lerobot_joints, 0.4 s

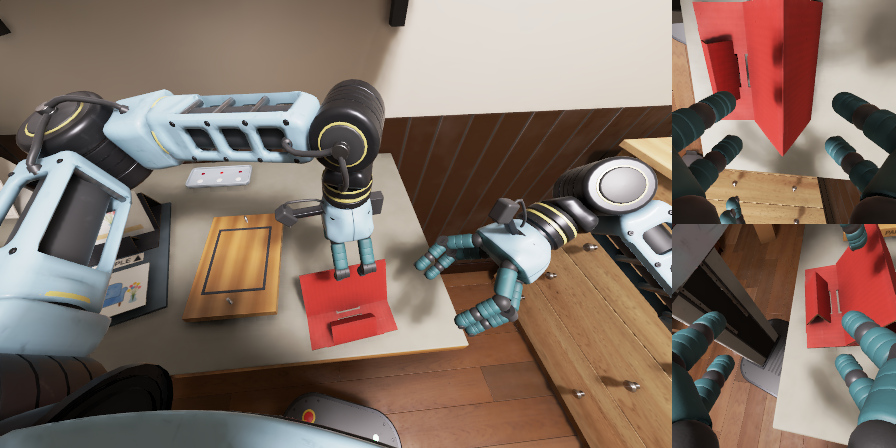R joints 46 51 -36 118 125 -96 44, 310 -103 141, -50 64 -58, 86 45 -24, 81, tips 19 -49 131, 19 49 131, -19 49 131, -19 -48 131. L joints 100 32 -82 119 -77 97 114, 351 55 129, 0 0 -100, 90 43 0, 64, tips 19 40 124, 19 -40 123, -19 -40 124, -19 40 123. Torso joints 674. Base. Head 13 50. Camera 129 17 470, 63 15 -76, 23 -97 0
{"right_j1.pos": 45.6, "right_j2.pos": 51.3, "right_j3.pos": -36.5, "right_j4.pos": 117.9, "right_j5.pos": 125.4, "right_j6.pos": -95.5, "right_j7.pos": 44.3, "right_grip.pos": 73, "right_thumb_x.pos": 18.6, "right_thumb_y.pos": -48.7, "right_thumb_z.pos": 131.3, "right_index_x.pos": 18.6, "right_index_y.pos": 48.8, "right_index_z.pos": 131.1, "right_middle_x.pos": -18.6, "right_middle_y.pos": 49.4, "right_middle_z.pos": 130.8, "right_ring_x.pos": -18.6, "right_ring_y.pos": -48.5, "right_ring_z.pos": 130.9, "left_j1.pos": 99.8, "left_j2.pos": 32.0, "left_j3.pos": -82.5, "left_j4.pos": 119.4, "left_j5.pos": -76.8, "left_j6.pos": 96.5, "left_j7.pos": 114.4, "left_grip.pos": 57, "left_thumb_x.pos": 18.6, "left_thumb_y.pos": 39.8, "left_thumb_z.pos": 123.6, "left_index_x.pos": 18.6, "left_index_y.pos": -39.9, "left_index_z.pos": 123.3, "left_middle_x.pos": -18.6, "left_middle_y.pos": -39.9, "left_middle_z.pos": 123.7, "left_ring_x.pos": -18.6, "left_ring_y.pos": 39.9, "left_ring_z.pos": 123.4, "t1.pos": 673.6, "forward.pos": 0.0, "left.pos": 0.0, "turn_left.pos": 0.0, "pan.pos": 13.2, "tilt.pos": 49.7}

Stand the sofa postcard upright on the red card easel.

{"right_j1.pos": 58.1, "right_j2.pos": 41.9, "right_j3.pos": -45.4, "right_j4.pos": 109.0, "right_j5.pos": 115.6, "right_j6.pos": -95.1, "right_j7.pos": 65.1, "right_grip.pos": 73, "right_thumb_x.pos": 18.6, "right_thumb_y.pos": -48.9, "right_thumb_z.pos": 131.3, "right_index_x.pos": 18.6, "right_index_y.pos": 48.3, "right_index_z.pos": 130.9, "right_middle_x.pos": -18.6, "right_middle_y.pos": 49.6, "right_middle_z.pos": 130.6, "right_ring_x.pos": -18.6, "right_ring_y.pos": -48.5, "right_ring_z.pos": 130.8, "left_j1.pos": 100.0, "left_j2.pos": 40.1, "left_j3.pos": -79.3, "left_j4.pos": 122.4, "left_j5.pos": -77.4, "left_j6.pos": 95.5, "left_j7.pos": 108.1, "left_grip.pos": 57, "left_thumb_x.pos": 18.6, "left_thumb_y.pos": 39.8, "left_thumb_z.pos": 123.3, "left_index_x.pos": 18.6, "left_index_y.pos": -39.7, "left_index_z.pos": 123.2, "left_middle_x.pos": -18.6, "left_middle_y.pos": -39.5, "left_middle_z.pos": 123.3, "left_ring_x.pos": -18.6, "left_ring_y.pos": 39.5, "left_ring_z.pos": 123.3, "t1.pos": 673.6, "forward.pos": -0.1, "left.pos": 0.0, "turn_left.pos": 0.0, "pan.pos": 13.2, "tilt.pos": 49.7}
